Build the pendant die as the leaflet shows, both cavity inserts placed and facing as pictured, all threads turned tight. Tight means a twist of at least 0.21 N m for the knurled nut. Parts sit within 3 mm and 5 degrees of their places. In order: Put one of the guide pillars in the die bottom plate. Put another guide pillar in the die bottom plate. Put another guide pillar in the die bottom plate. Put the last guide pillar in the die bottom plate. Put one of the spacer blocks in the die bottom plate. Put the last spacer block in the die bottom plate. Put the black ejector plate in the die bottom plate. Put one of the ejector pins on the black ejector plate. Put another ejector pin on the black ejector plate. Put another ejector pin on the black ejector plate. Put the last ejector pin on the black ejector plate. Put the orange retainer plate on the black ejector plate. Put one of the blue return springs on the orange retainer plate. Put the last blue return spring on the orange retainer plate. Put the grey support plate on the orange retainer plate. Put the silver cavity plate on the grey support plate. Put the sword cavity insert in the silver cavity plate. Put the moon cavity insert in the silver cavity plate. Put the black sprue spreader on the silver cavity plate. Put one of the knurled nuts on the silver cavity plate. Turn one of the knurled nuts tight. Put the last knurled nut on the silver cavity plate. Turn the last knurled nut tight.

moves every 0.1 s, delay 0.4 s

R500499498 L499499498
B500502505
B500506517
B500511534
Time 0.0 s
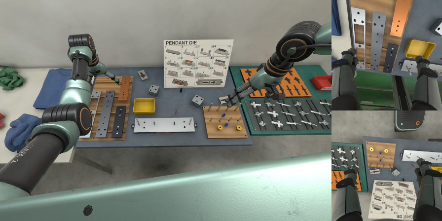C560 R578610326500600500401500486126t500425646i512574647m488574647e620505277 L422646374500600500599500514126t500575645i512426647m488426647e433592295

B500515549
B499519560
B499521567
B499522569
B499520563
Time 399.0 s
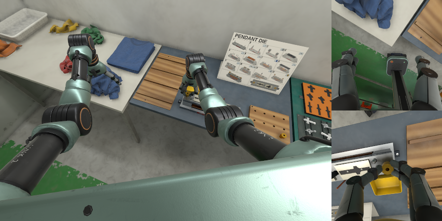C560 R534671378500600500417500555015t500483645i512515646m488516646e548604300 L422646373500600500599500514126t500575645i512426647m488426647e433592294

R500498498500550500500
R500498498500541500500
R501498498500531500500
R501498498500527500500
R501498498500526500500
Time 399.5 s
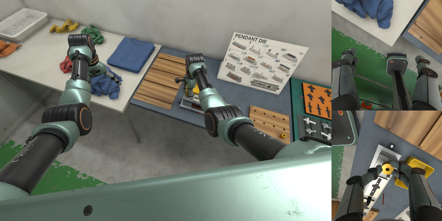C560 R534672378500600500496500600015t500483645i512515646m488516646e548604300 L422646373500600500599500514126t500575645i512426647m488426647e433592294

R501498498500526500500
R501498498500525500500
R501498498500525500500
R501498497500525500500
R501498497500526500500
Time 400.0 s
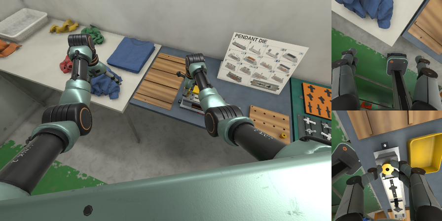C560 R534672378500600500555500583015t500483645i512515646m488516646e548604300 L422646373500600500599500514126t500575645i512426647m488426647e433592294

R500498498500526500500
R500498497500526500500
R501498497500525500500
R501498497500519500500
R501498497500513500500
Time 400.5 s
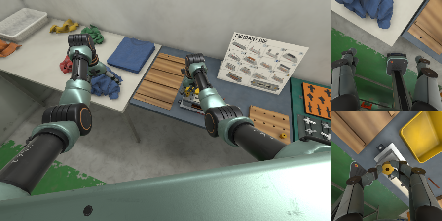C560 R534672379500600500587500549015t500483645i512515646m488516646e548604299 L422646373500600500599500514126t500575645i512426647m488426647e433592294

R501498497500510500500
R501498497499509500500
R501498497499509500500
R500498497500509500500
R500498497500509500500
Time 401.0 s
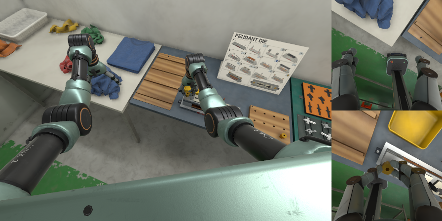C560 R534672379500600501599500514015t500483645i512515646m488516646e548604299 L422646373500600500599500514126t500575645i512426647m488426647e433592294

R501498497500509500500
R500498498500500500500
hold
hold
hold
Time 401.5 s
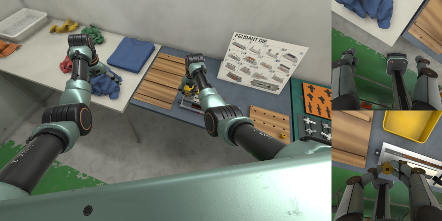C560 R534672379500600500600500498016t500483645i512515646m488516646e548604300 L422646373500600500599500514126t500575645i512426647m488426647e433592294

hold
R500498498500503500500
R500498497500505500500
R501498497500506500500
R501498497500506500500t500528485m500477489
hold
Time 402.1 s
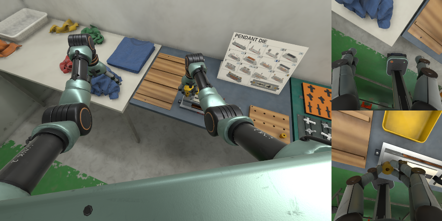C560 R534672379500600500600500499015t500483645i512515646m488516646e548604300 L422646373500600500599500514126t500575645i512426647m488426647e433592294

hold
R500498497500502500500t500522490i500482492m500482492
Rt500508497i500494498m500494498
Rt500499500i500501500m500501500
Rt500498500i500502500m500502500
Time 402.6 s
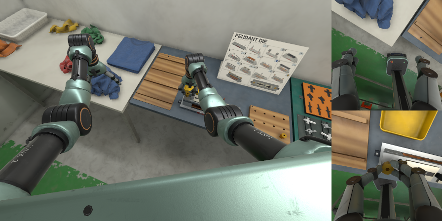C560 R534672379500600500600500491016t500483645i512515646m488516646e548604300 L422646373500600500599500514126t500575645i512426647m488426647e433592294

Rt500497500i500503500m500503500
Rt500496500i500504500m500503500
Rt500491500i500511500m500508500
Rt500493500i500511499
Rt500496500i500508499m500505500
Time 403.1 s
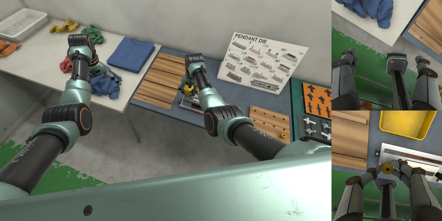C560 R534671379500600501600500490020t500480645i512516647m488519647e548604300 L422646373500600500599500514126t500575645i512426647m488426647e433592294

Ri500502500
hold
hold
Ri500499500
hold
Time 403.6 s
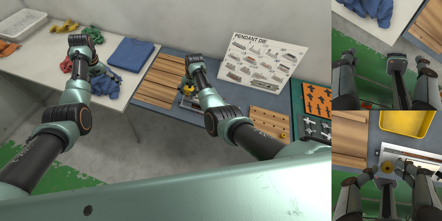C560 R534671379500600500599500490038t500472645i512528646m488526647e548604300 L422646374500600500599500514126t500575645i512426647m488426647e433592294

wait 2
R501486498
R505473497500499500500
R520472490500495500500
R538479482500490500500
R551491476500486501500
R555501475500483501500
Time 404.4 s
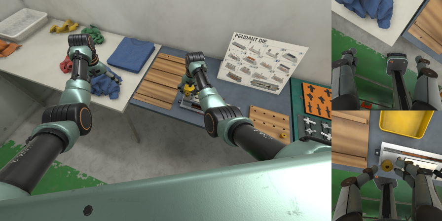C560 R534668379500600500599500490038t500472645i512527646m488527647e548604300 L422646374500600500599500514126t500575645i512426647m488426647e433592294

R556506474499480500500
R555506475500478500500
R555505474500477500500
R555505474500475500500
R554505475500475500500
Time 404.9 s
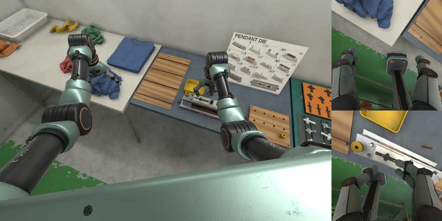C560 R557662369500600501599500514038t500472645i512527646m488527647e562614290 L422646374500600500599500514126t500575645i512426647m488426647e433592294

R555506474500474499500
R555506474500473500500
R554506474499472500500
R555505474500472500500
R555505474500473500500
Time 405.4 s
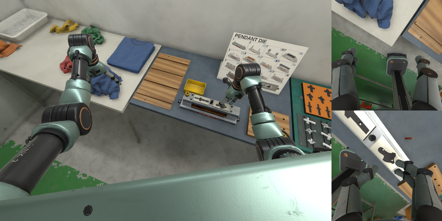C560 R587665355500600501583500556038t500472645i512527646m488527647e589615277 L422646374500600500599500514126t500575645i512426647m488426647e433592295

R555505474500473500500
R553505475500474500500
R554505474500475500500
R554505474500477500500
R554505474500479500500
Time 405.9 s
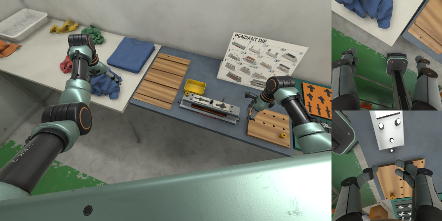C560 R616669342499600500545500590038t500472645i512527646m488527647e614604263 L422646374500600500599500514126t500575645i512426647m488426647e433592295

R554505474501480500500
R552508475501482499500
R549512476500485499500
R532519484500491500500
R516525491500496500500
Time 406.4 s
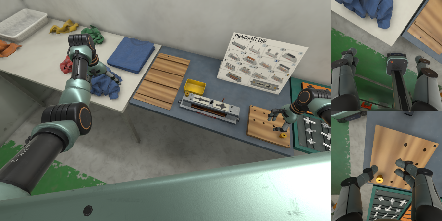C560 R646673329499600500503500600038t500472645i512527646m488527647e628588256 L422646374500600500599500514126t500575645i512426647m488426647e433592295

R503517497
R499506498500499499500
R498499498
hold
R499498499
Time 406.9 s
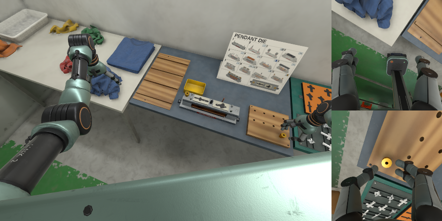C560 R664683320498600500484500599038t500472645i512527646m488527647e627590258 L422646374500600500599500514126t500575645i512426647m488426647e432592295

hold
R499500499
R498505498
R497510498500500499500
R498511499
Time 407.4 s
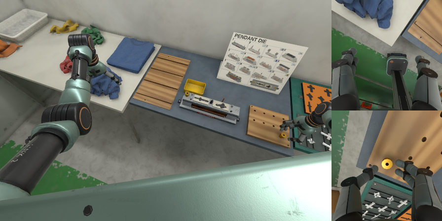C560 R664683320499600500483500599038t500472645i512527646m488527647e626591259 L422646374500600500599500514126t500575645i512426647m488426647e433592295

R499509499
hold
hold
R499499498
hold
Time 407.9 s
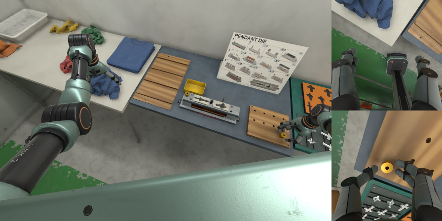C560 R664688320500600500483500599038t500472645i512527646m488527647e624594261 L422646374500600500599500514126t500575645i512426647m488426647e433592295

Rt500504500i500496500m500496500
R499498499t500505500i500495500m500495500
Rm500495500
Rt500505500i500495500m500495500
Rt500504500i500495500m500495500
Rt500504500i500495500m500495500
Rt500505500i500495500m500495500
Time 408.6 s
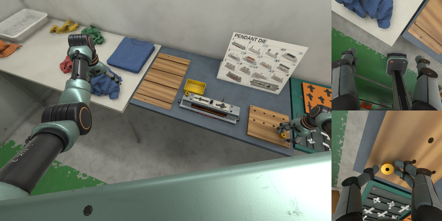C560 R664689320500600500483500599032t500475645i512524646m488524647e623595261 L422646374500600500599500514126t500575645i512426647m488426647e433592295

Rt500499500i500495500m500499500
Rt500502499i500499499m500498499
Rt500507497i500496498m500494498
Rt500513495i500493497m500491497
Rt500510497i500494498m500493498
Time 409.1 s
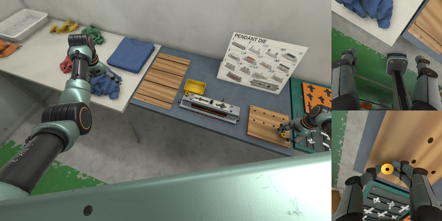C560 R664689320500600500483500599021t500480646i512518647m488518647e623595261 L422646374500600500599500514126t500575645i512426647m488426647e433592295

hold
hold
hold
Rt500508497m500492497
R498498499
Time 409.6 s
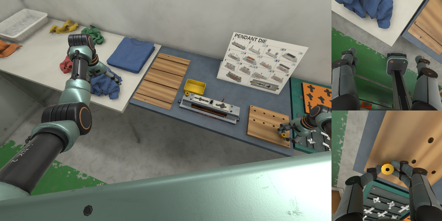C560 R664689320500600500483500599019t500481645i512517646m488518647e623595261 L422646374500600500599500514126t500575645i512426647m488426647e433592295

hold
R498498499
hold
hold
R493489502500496500500t500509497i500493498
R485480506500490500500
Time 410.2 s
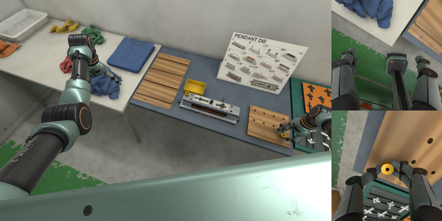C560 R663689320500600500483500599019t500481645i512517646m488517647e623595261 L422646374500600500599500514126t500575645i512426647m488426647e433592295

R476478512500479500500m500492497
R468480515500470500500t500510497m500491497
R467482516500466500500t500511496i500492497m500490497
R469485515500463501500t500512495
R472487514500464501500i500491497
R473487514501464500500m500489496
